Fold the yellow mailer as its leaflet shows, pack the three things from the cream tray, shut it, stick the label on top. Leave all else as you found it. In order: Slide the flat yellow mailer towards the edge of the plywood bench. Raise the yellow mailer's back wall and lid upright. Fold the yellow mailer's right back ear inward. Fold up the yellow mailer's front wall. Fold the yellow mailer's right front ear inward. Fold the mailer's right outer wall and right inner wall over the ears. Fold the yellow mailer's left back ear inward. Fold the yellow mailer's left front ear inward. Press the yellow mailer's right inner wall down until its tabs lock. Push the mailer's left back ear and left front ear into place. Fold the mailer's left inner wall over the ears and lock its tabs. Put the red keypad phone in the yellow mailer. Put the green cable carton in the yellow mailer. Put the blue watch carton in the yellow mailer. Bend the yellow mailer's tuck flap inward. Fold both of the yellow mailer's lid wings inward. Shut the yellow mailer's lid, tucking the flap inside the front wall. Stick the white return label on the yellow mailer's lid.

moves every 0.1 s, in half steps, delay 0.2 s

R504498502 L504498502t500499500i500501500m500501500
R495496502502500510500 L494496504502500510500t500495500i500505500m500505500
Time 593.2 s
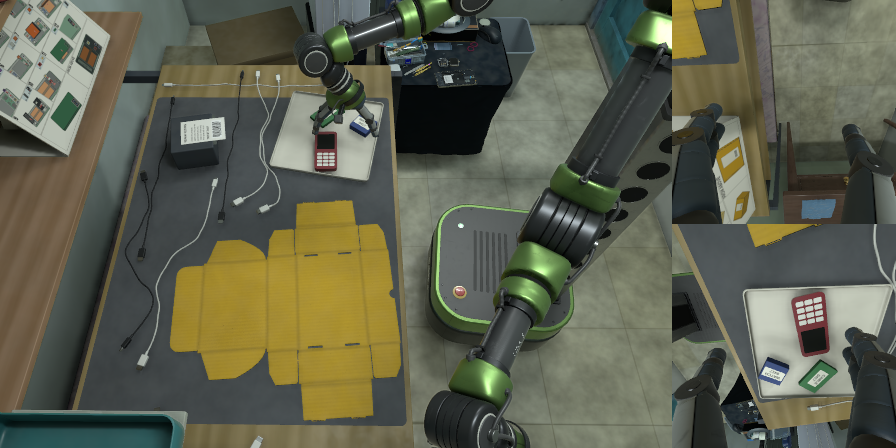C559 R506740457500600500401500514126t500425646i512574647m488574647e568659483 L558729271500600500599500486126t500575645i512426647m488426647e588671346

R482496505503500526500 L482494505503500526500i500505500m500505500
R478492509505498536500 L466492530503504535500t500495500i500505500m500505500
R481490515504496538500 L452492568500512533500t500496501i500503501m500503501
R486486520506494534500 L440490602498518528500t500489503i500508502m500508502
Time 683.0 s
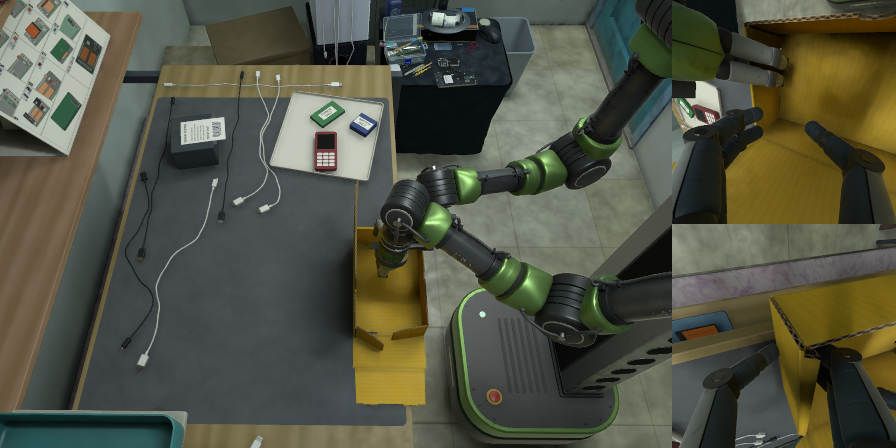C559 R535766393472593475499474403007t500487644i512512646m488512647e632720417 L524747378491589546494545411046t500532646i512469647m488469647e604712327

Rm500495499 L499524522
Rt500501500
hold
Rm500495498
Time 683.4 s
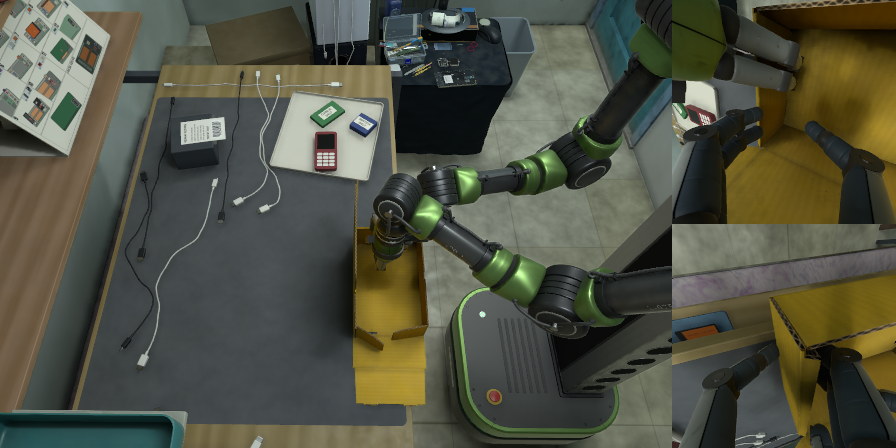C559 R535766393472593475499474403008t500487644i512512646m488512647e632720417 L523751384492589545497545411046t500532646i512469647m488469647e601710331

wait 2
Rt500503499i500498499m500494498
hold
Rt500504499 L506498497
Rt500502499i500500501m500495498 L507496495
hold
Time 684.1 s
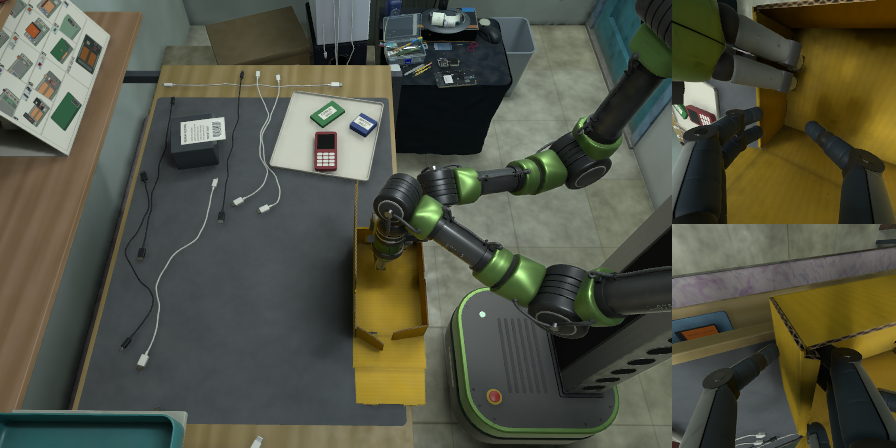C559 R535766393472593475499474403007t500487644i512511646m488511647e632720417 L523752384492589545496545411046t500532646i512469647m488469647e601710331

hold
Ri500498499m500494498
Rt500503500
Rt500503499
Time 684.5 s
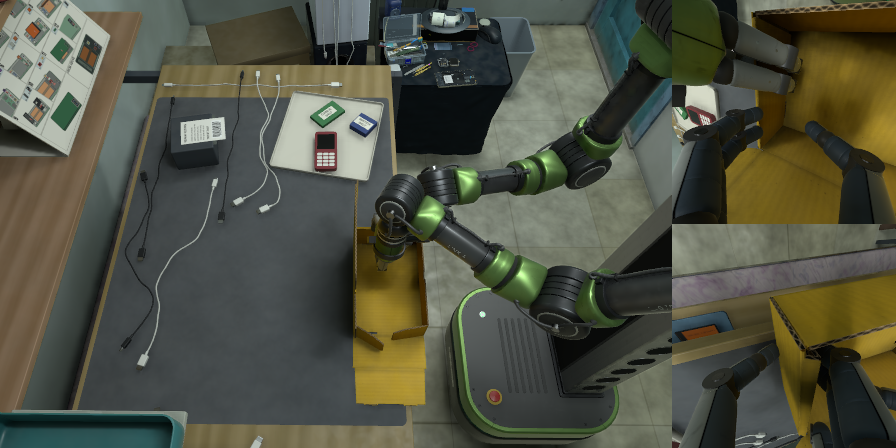C559 R535766393472593475499474403007t500487644i512511646m488511647e632720417 L524751383492589545496545411046t500532646i512469647m488469647e602711330

Rt500502500i500501500
Rm500495498 L500502500
L496506503
Ri500498499 L497512505
Rt500503499m500494498 L498516502
Rt500504499i500497499m500493498 L502518498
Rt500502500i500499500m500495499 L501524496
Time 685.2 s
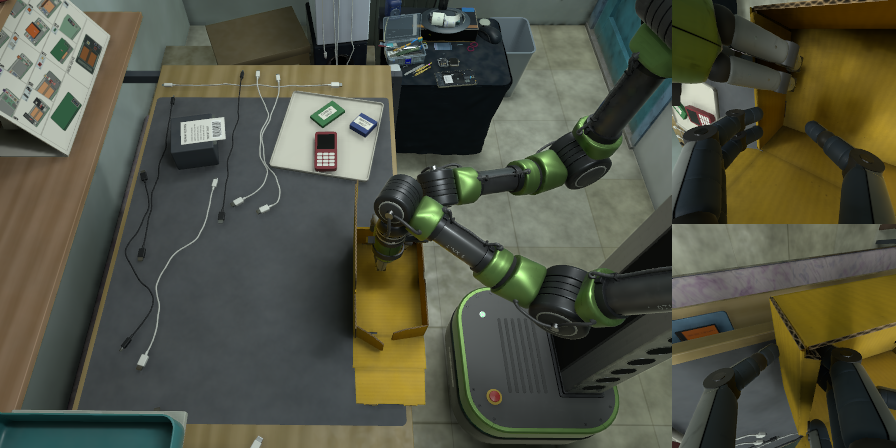C559 R535766393472593475499474403007t500487645i512512646m488511647e632720417 L523752384492589545496545411046t500532646i512469647m488469647e602711331

Ri500501500 L501524496
Rt500502499i500499500m500496498 Li500506501
Rt500504498
Rm500496498 Li500511500
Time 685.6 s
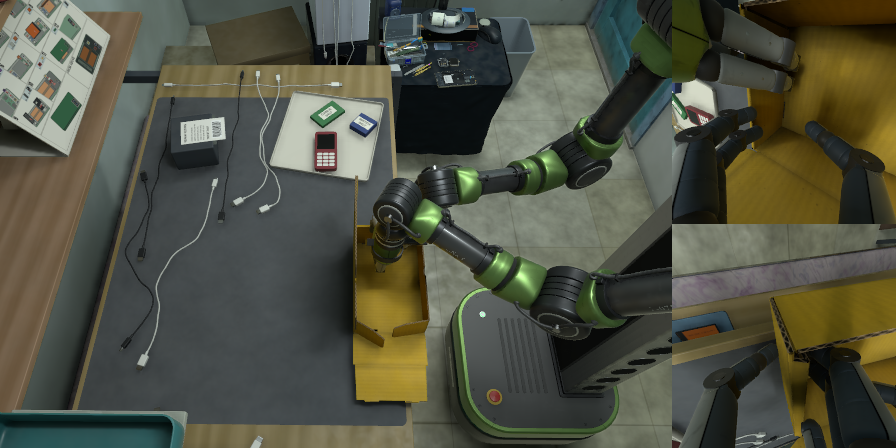C559 R536766393472593475499474403007t500486645i512511646m488510647e632720417 L523754384492588547496546412050t500532646i512461646m488469647e602711330

Rt500505498 Li500514500
Li500516500
Li500517499
R500500498496500501500t500502499m500498499 Li500519499
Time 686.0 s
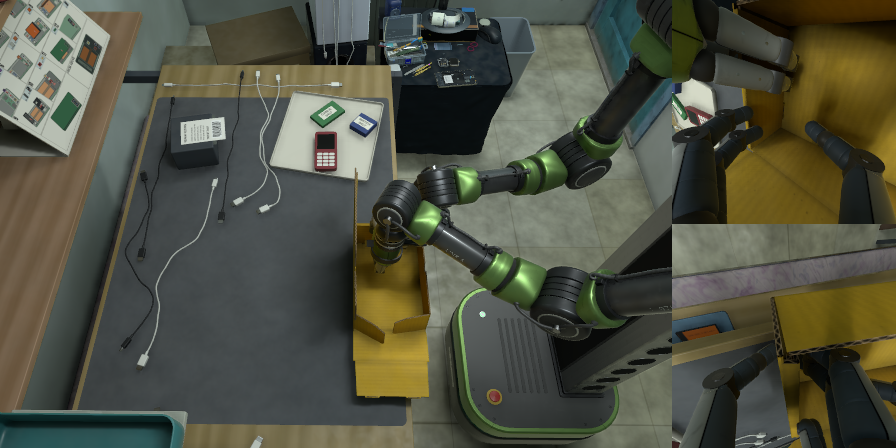C559 R535766393472593475499474403006t500487644i512510646m488510647e632720417 L523754384492588547496547412051t500532646i512459647m488469647e602711330

R500498500492500501500t500499500m500499500 Li500521498
R502488502486500500500t500498500i500502500m500501500 Li500522498
R506470501482500501500t500497500i500503500m500503500 Li500522498
R506454501484498498500t500496500i500505500m500504499 Li500523497
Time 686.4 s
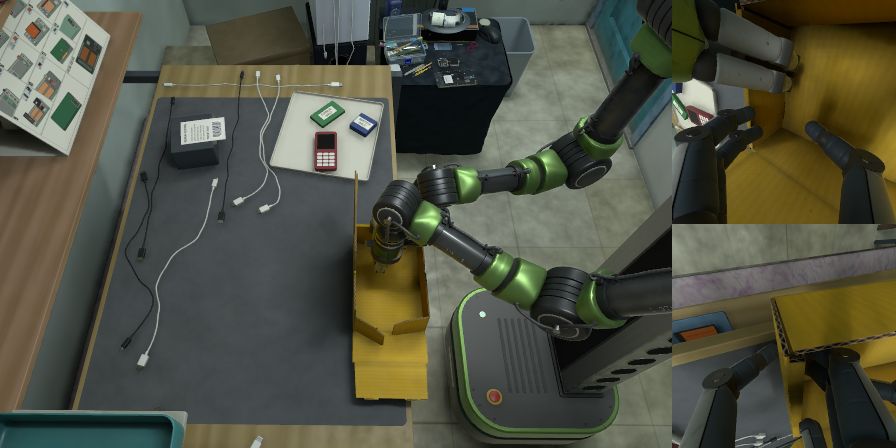C559 R535766393472592474499472404007t500486644i512510646m488510647e632720417 L523754384492588547496547412050t500532646i512462647m488469647e602711330

R508446501487496494500t500492500i500509500m500511499 Li500522497
R507444505490492489500t500487501i500514501m500515500 Li500520497
R504446512494490485500t500490501i500512501m500513500 Li500518498
R497454523496488484500
